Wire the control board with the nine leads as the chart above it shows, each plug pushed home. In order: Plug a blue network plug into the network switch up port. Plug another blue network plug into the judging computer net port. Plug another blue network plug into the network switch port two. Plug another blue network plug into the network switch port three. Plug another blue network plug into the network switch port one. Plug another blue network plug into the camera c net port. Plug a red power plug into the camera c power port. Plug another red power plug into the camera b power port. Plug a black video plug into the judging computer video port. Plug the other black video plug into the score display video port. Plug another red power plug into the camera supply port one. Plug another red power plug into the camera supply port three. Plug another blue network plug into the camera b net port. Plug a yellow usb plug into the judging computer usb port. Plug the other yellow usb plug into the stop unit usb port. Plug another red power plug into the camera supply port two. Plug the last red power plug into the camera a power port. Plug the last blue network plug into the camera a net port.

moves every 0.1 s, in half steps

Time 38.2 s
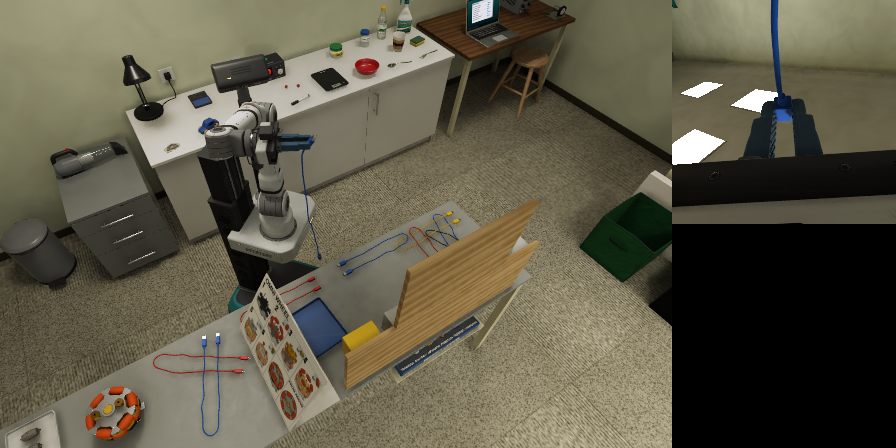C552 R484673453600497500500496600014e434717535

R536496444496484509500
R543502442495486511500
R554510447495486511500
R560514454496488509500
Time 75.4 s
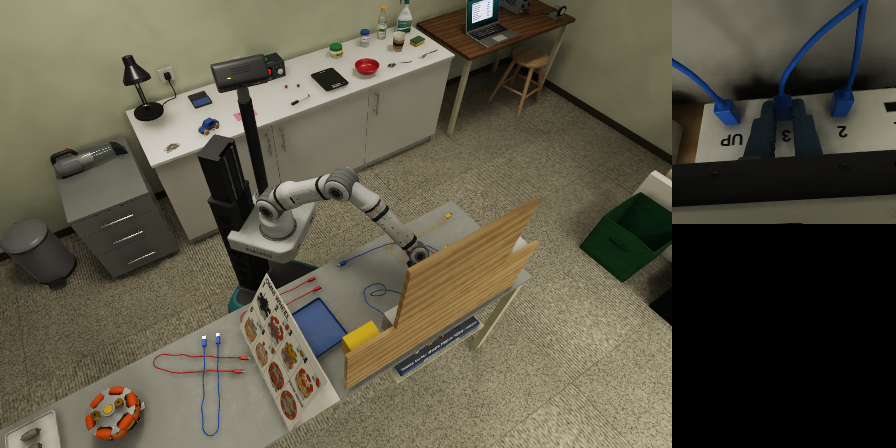C552 R590854432530582451585500552014e504754494

R501500498
R499500502
hold
R498500504
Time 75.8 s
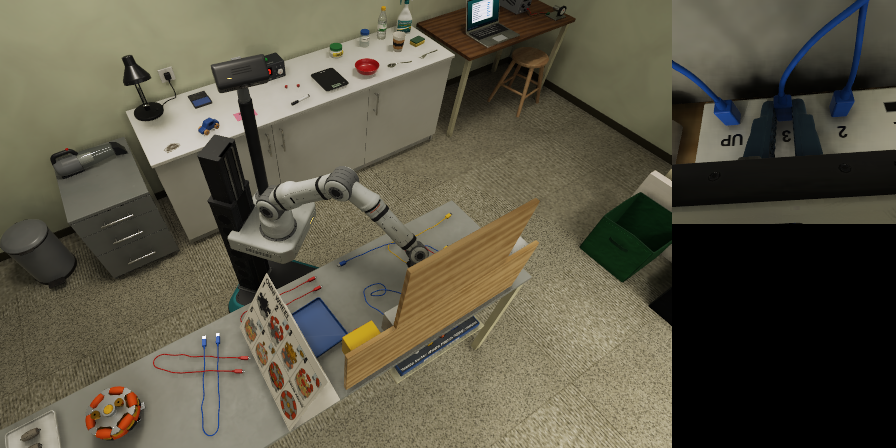C552 R590854432530581450585500552014e503753494

hold
hold
R499500502
R500500500500500500514
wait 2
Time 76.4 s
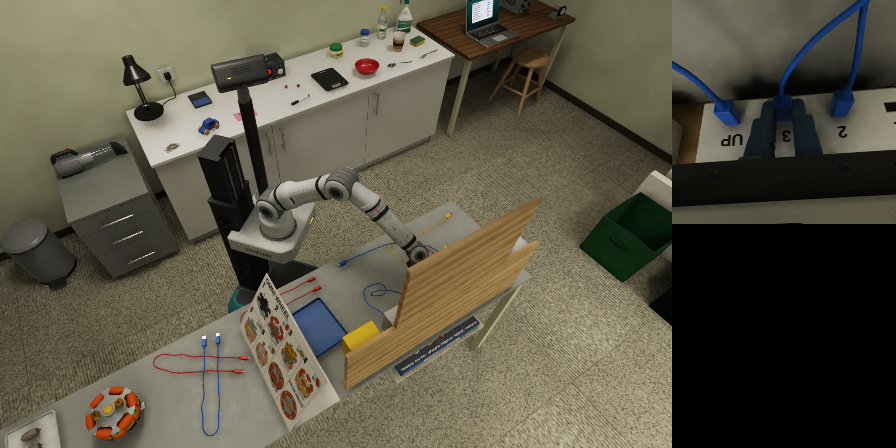C552 R590854432530581450585500552016e504753494

hold
hold
hold
hold
R498496506
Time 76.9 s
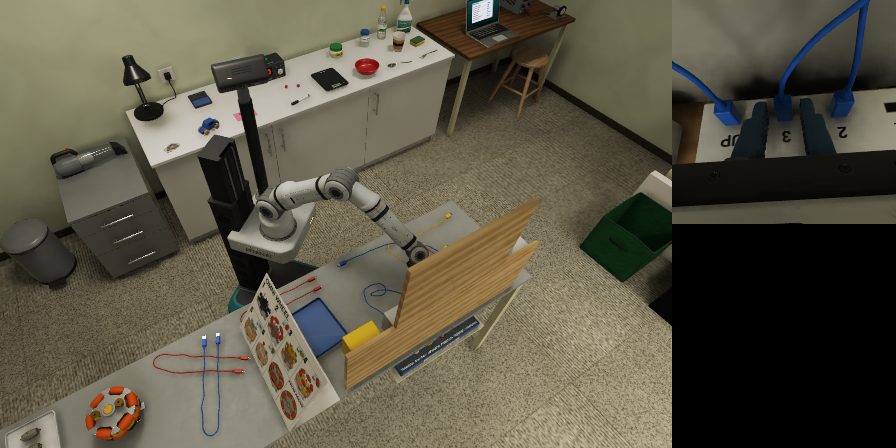C552 R590855432530581450585500552028e504754494

R491488516
R474474541
R461458562
R457448558500504500500
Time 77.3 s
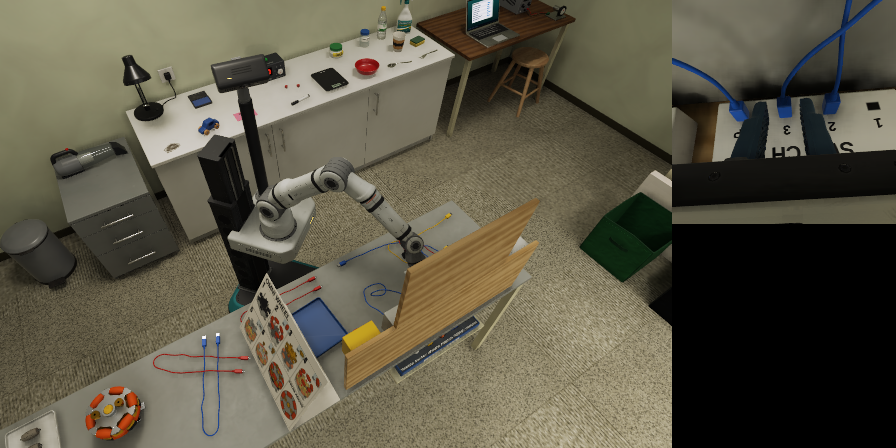C552 R584848441531581450585500552028e499747499

R459442535500510500500
R462420502498518499500
R461392475496526498500
R457376463496530498500
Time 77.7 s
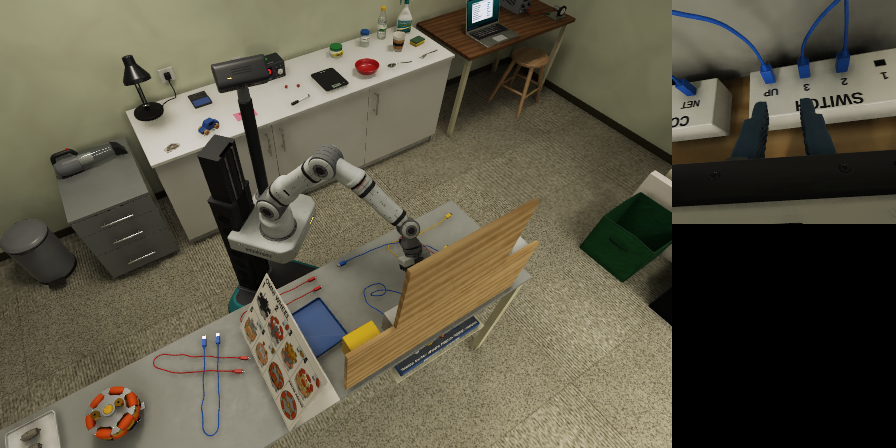C552 R576830440524580445592500540028e490737504

R452376465498532499500
R446378473500530500500
R441380480503530499500
R431386482503534497500
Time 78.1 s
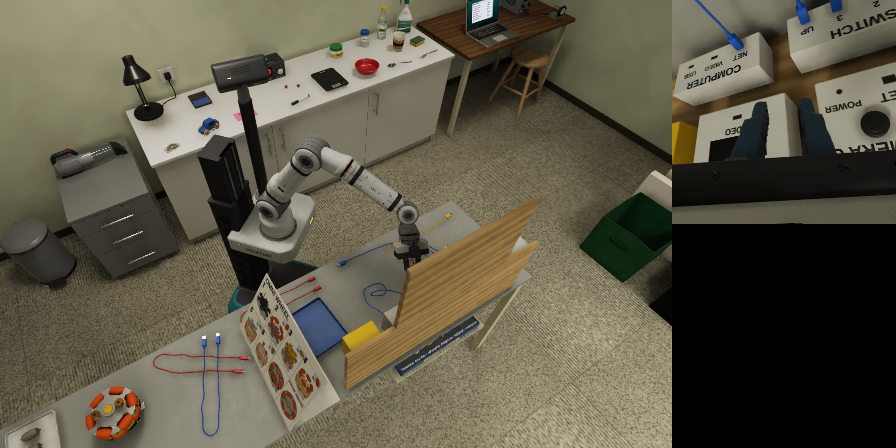C552 R565806435513580441598498519028e479730507

R422392485506536496500
R408404488510540498500
R393414486510546496500
R382434482510554496500
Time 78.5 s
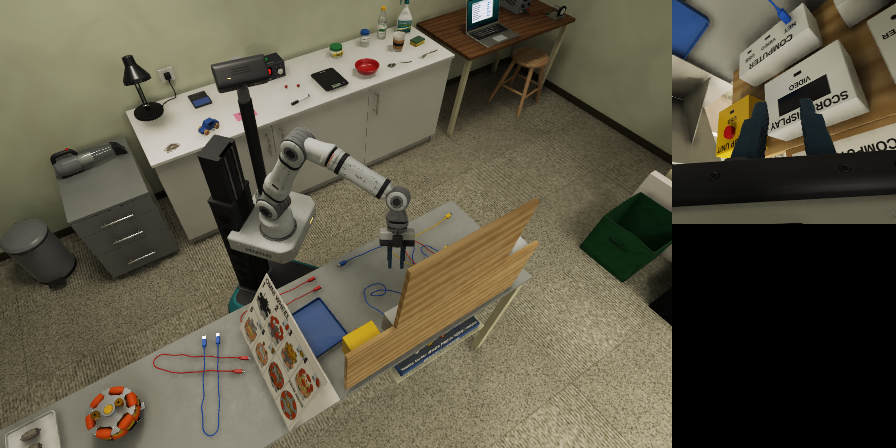C552 R545787432499583445599494489028e468724510

R379452478510558496500
R398474479508550497500
R420490480503540499500
R409500475503548499500
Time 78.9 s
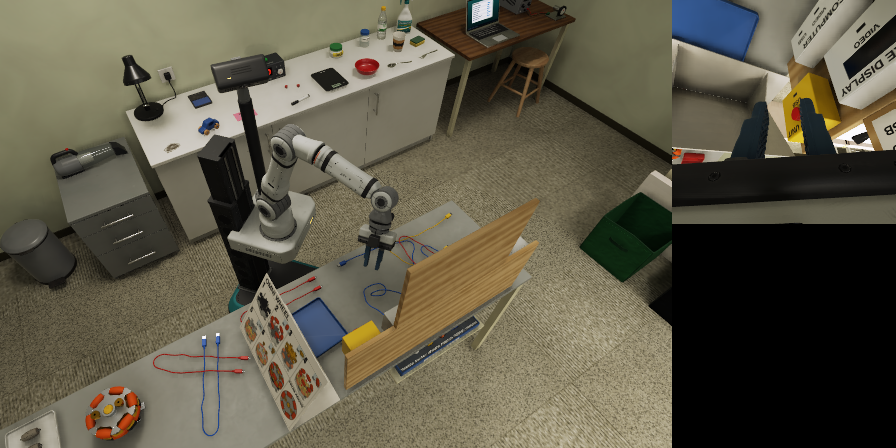C552 R525782429484586452590493457028e460722511

R383502469503562499500
R366500464503568497500
R365500466503570499500
R365500466503570499500
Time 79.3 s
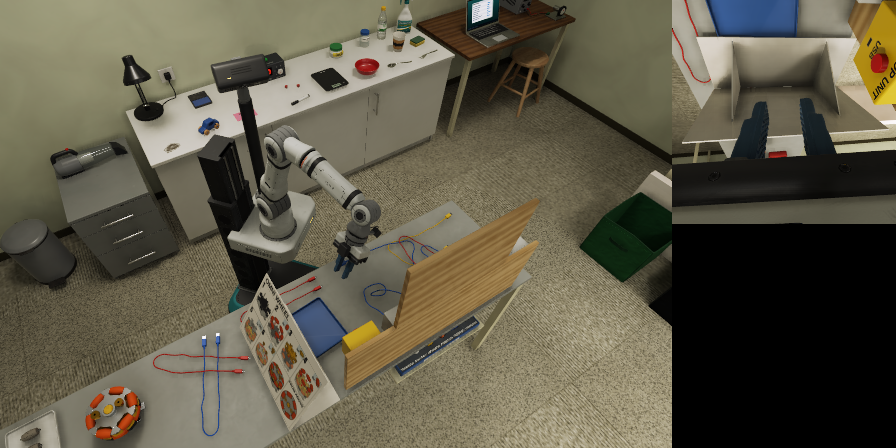C552 R499782422466588466560493420028e455721508

R371500466502568501500
R396500474500554500500
R421500482500542500500
R413500479502546501500
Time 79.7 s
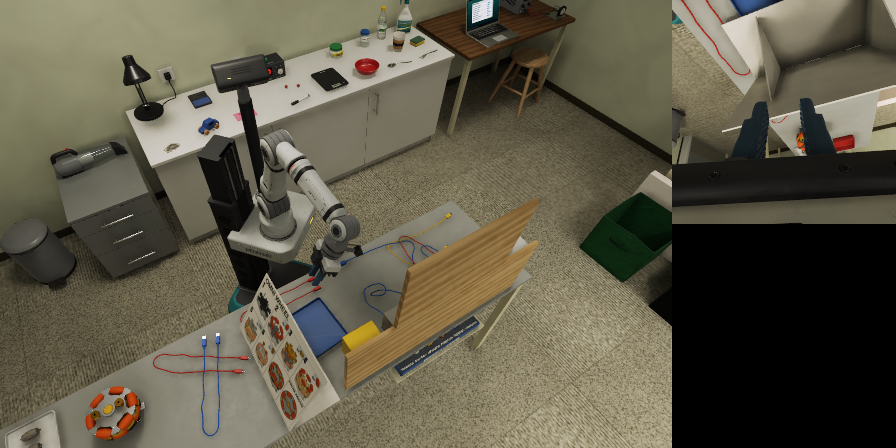C552 R478782417457588482527493404028e452721504

R388498473504560502500
R370498468504568502500
R370496470503568503500
R373496471503568503500
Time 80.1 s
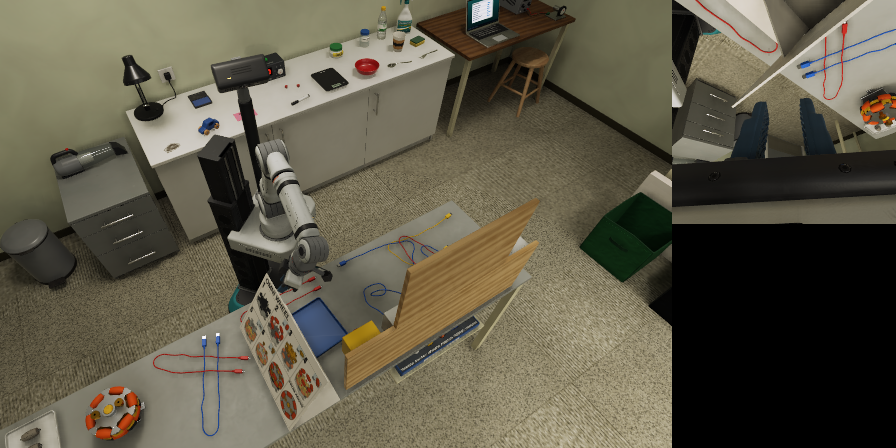C552 R453782411453588506481496402028e448723495

R379498469503566503500
R402500475503552503500
R425504482504538502500
R421516481504540502500
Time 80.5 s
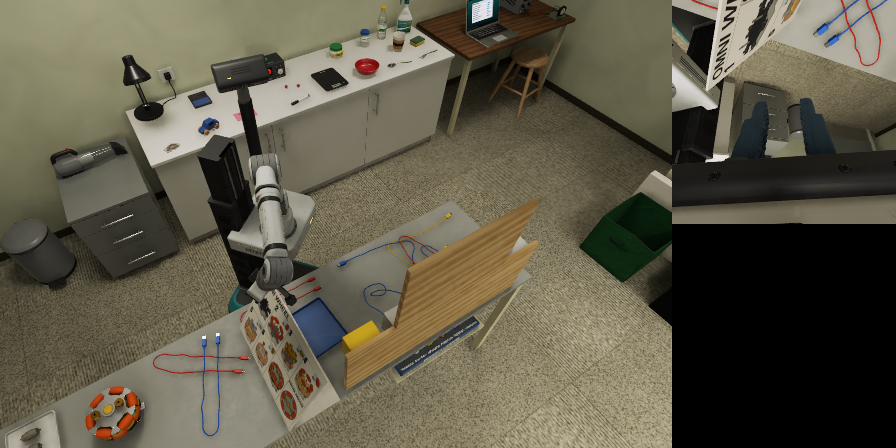C552 R434782406458587524448498415028e442727484

R399532471503550503500
R391556466505552504500
R400572470506548502500
R416590474506542502500
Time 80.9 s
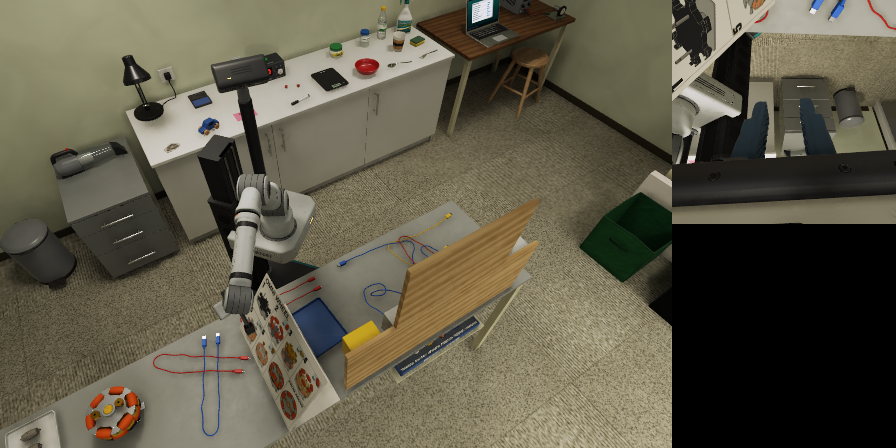C552 R413794400468586541421500439028e434735470

R423602477506536502500
R434610481504532502500
R441614484504528502500
R446618490504528502500
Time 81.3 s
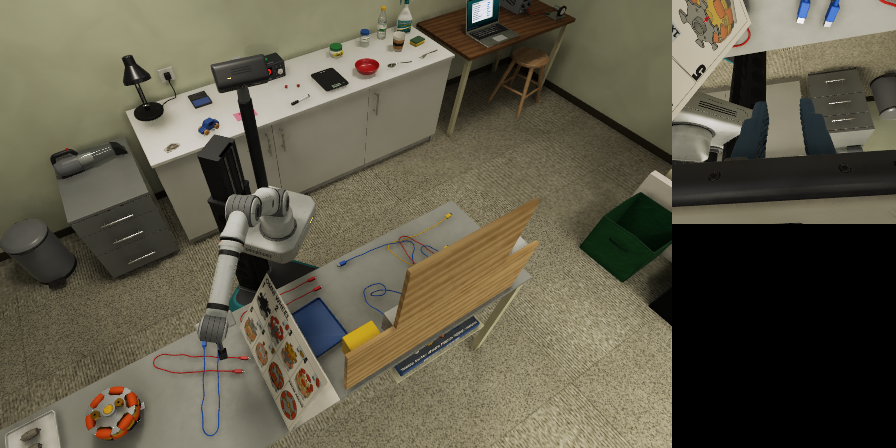C552 R400817396477584550409501458028e425746458

R448620496503526503500
R451620504503524503500
R458620508504522502500
R469612511502516501500
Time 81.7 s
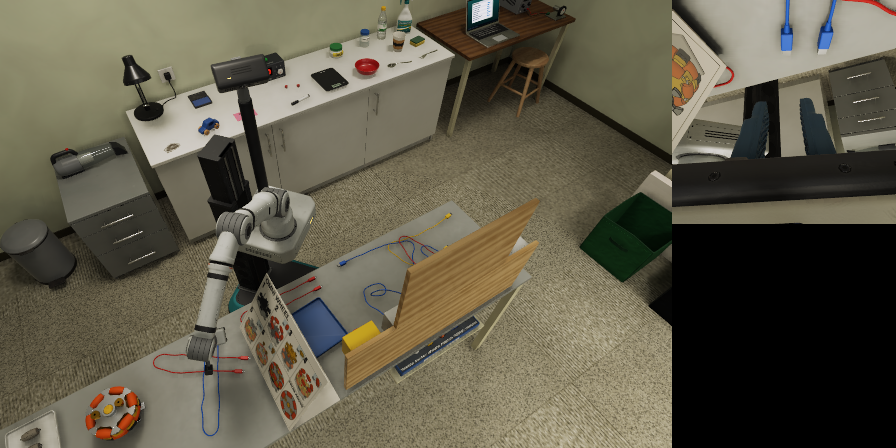C552 R390841397485582556403500474028e417758450

R480596511500508500500
R492564510
R497538507
hold
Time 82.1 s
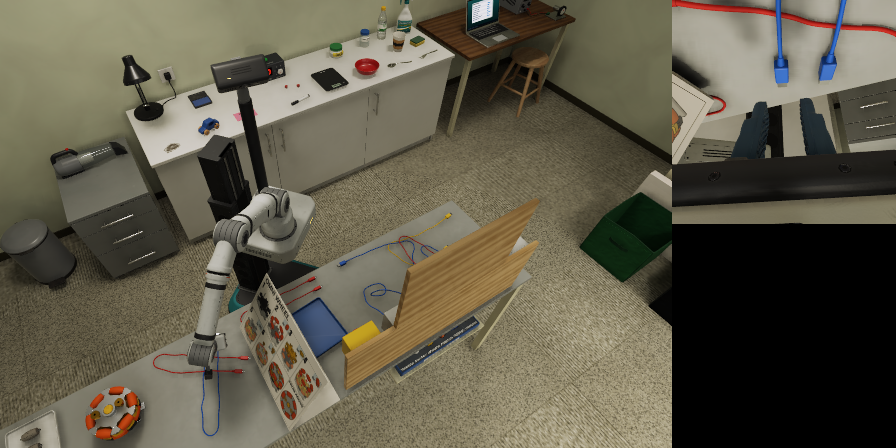C552 R388854399486582556403500476028e414763446

R501504503
hold
hold
R500514504500504500500
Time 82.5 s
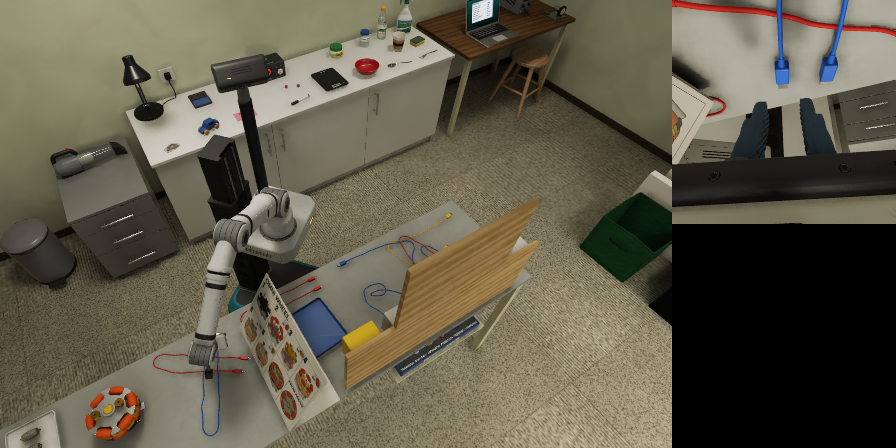C552 R388854399486582556403500476028e414763447

R499530508498506499500
R498542514498506499500
R498542514498506499500
R500538511
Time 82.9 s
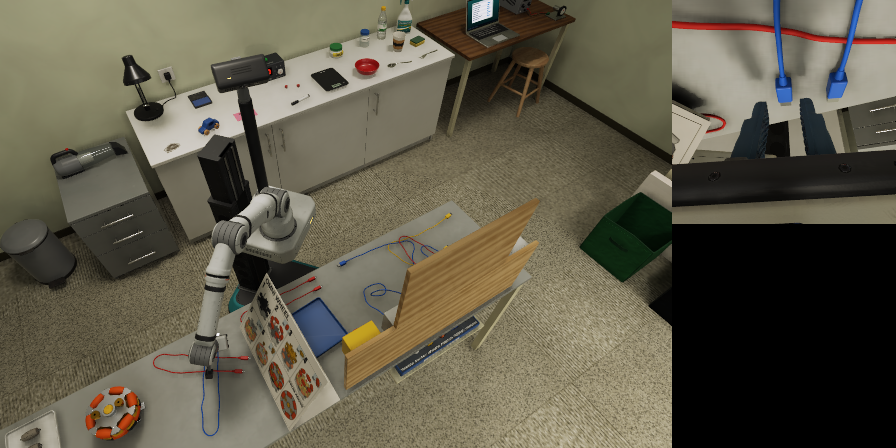C552 R388862401489583555402500481028e413765446

R500530506
R500518504
R499510502
hold
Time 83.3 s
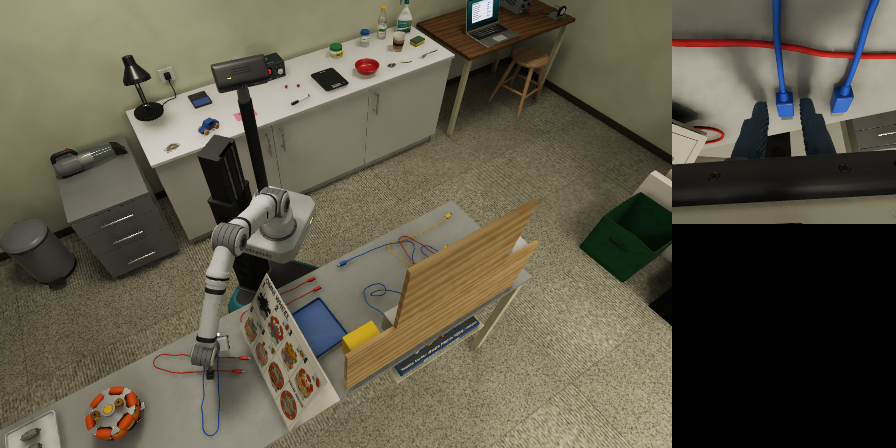C552 R388866402489583555402500481028e413766445

hold
hold
R500502500497500501500
R499506502497498501500
R499508502498498499500
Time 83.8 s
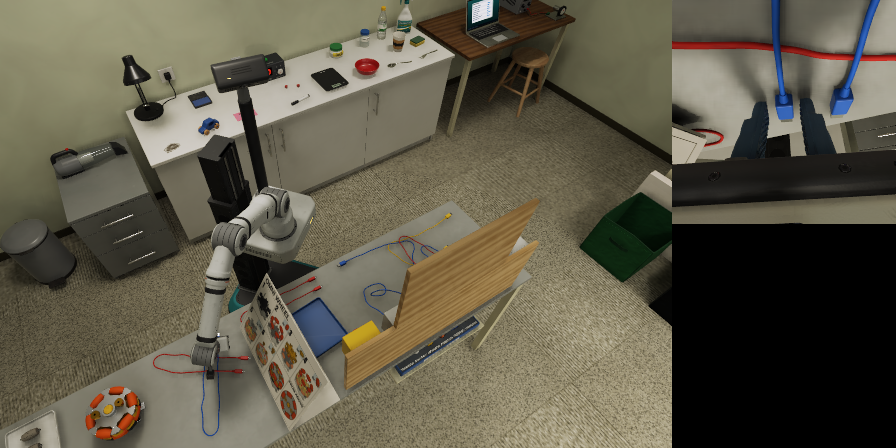C552 R388866402489583554402500480028e413766445

hold
R500504500
hold
R502500501500500500472
hold
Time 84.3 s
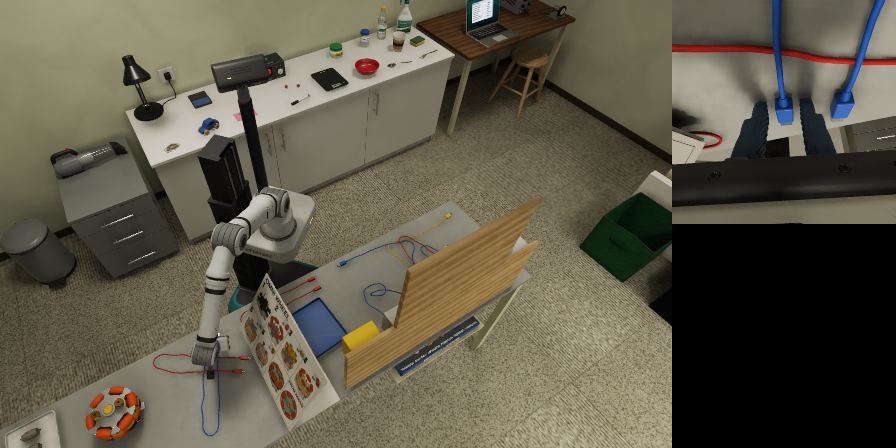C552 R388867402489583554402500480028e413766445

hold
hold
hold
hold
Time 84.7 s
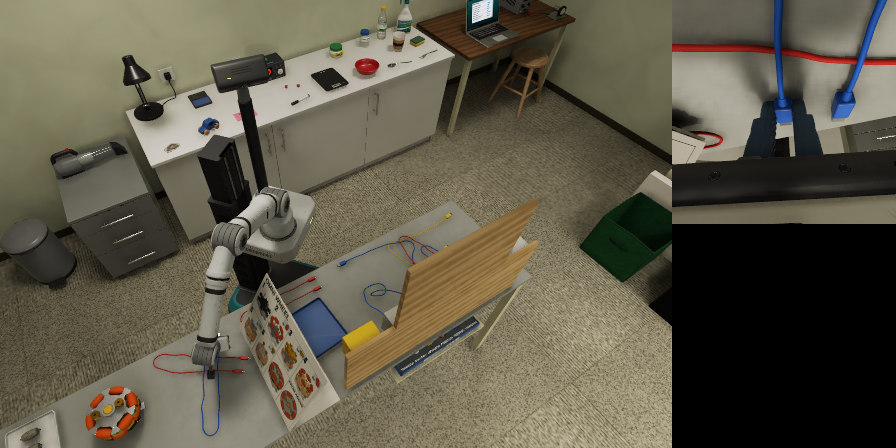C552 R388867402489583554402500480014e413766445

hold
hold
R498484499
R499466497
